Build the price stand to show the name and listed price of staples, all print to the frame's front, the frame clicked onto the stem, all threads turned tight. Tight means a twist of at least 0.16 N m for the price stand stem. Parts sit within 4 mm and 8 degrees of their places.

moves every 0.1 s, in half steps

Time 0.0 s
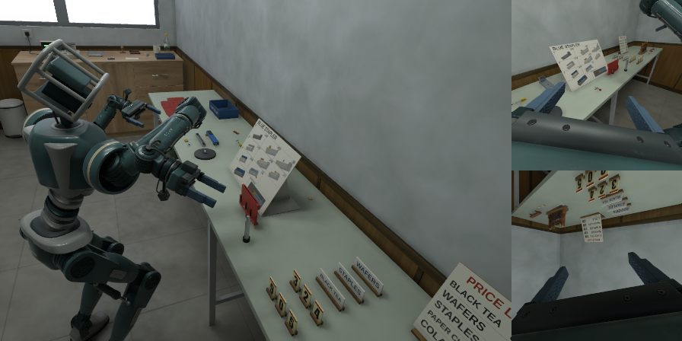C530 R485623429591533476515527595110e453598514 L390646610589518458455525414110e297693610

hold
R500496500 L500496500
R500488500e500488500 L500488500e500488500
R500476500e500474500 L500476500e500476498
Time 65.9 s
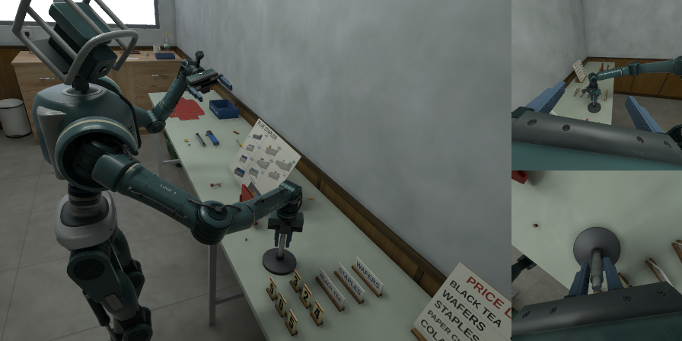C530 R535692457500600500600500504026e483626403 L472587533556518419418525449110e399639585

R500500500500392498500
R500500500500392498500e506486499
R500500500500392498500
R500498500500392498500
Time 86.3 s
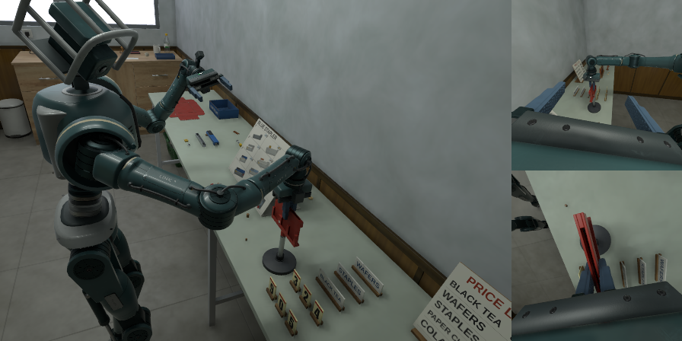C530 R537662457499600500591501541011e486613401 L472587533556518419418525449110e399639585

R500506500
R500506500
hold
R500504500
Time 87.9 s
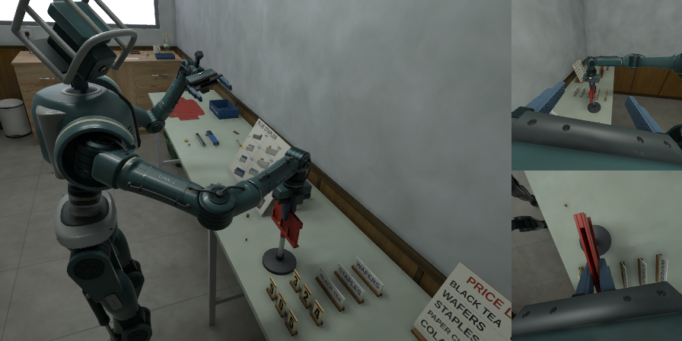C530 R537663457499600500591501541011e486614402 L472587533556518419418525449110e399639585

R500500500
R500492500
hold
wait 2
R498498500
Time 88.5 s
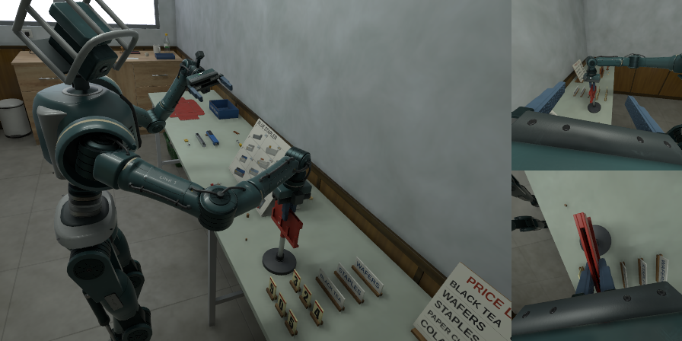C530 R537663457499600500591501541011e486614401 L472587533556518419418525449110e399639585

hold
hold
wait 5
R500498500500500500524
R500496500
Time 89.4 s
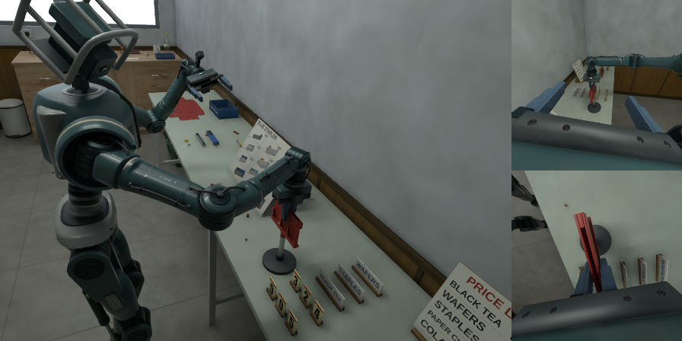C530 R537663457499600500591501541014e486614401 L472587533556518419418525449110e399639585

R502494500
hold
hold
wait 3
R500496500
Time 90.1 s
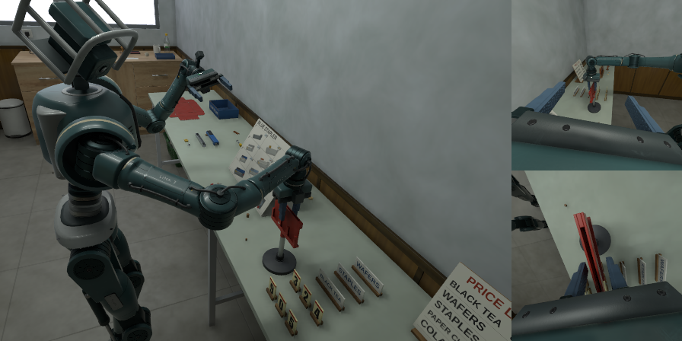C530 R537663457499600500591501541035e486613402 L472587533556518419418525449110e399639585

R498486498
R500472498
R499454496500502500500
R499442492502506498512
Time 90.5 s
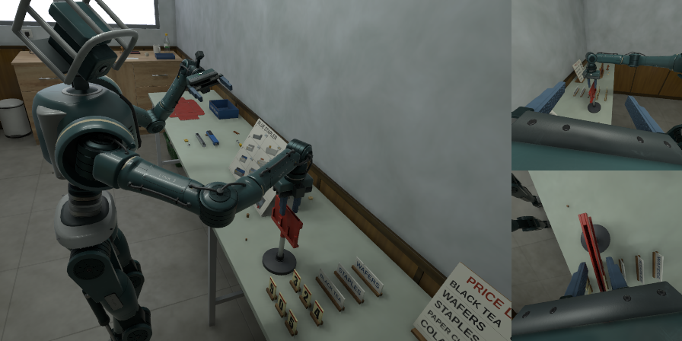C530 R537657457499600500592501540035e487611401 L472587533556518419418525449110e399639585

R498444478501514496500
R497452464503522495500
R497464452505530495500
R498474445505536493500
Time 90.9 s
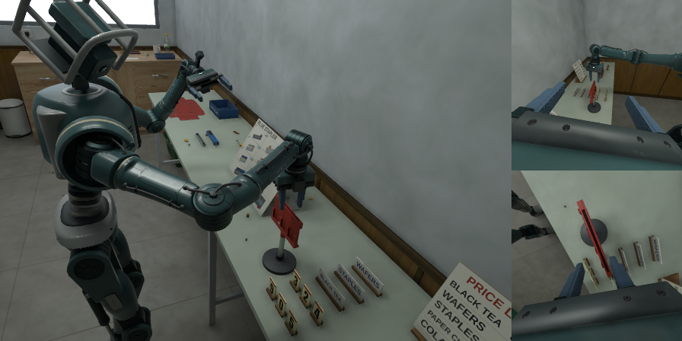C530 R537647450503600502596496526047e485608394 L472587533556518419418525449110e399639585

R497480442505538493500
R499482441507538493500
R500484445509538492500
R501492449507538493500
